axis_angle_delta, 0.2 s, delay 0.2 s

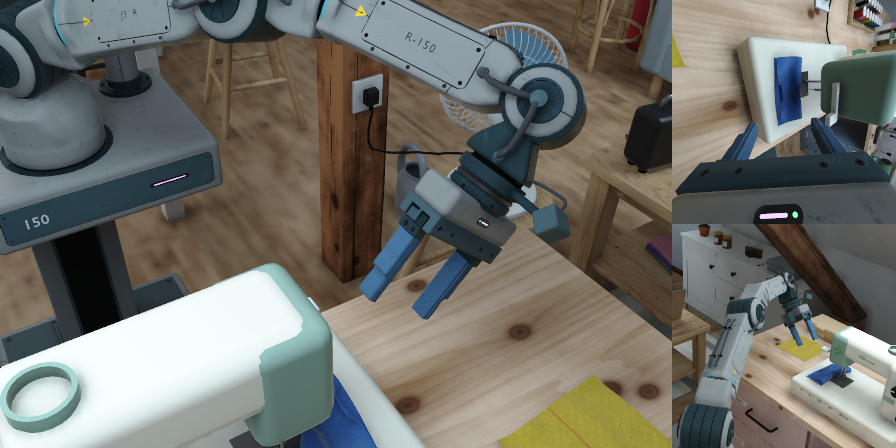R 671 207 934, -1 -67 -75, -1 -75 67, 76. Camera 1074 -101 1428, -67 39 -62, 51 86 -1

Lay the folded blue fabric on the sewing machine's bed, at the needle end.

position: -0.2 0.5 0.4; rotation: 1.00 0.03 -0.01 1.9
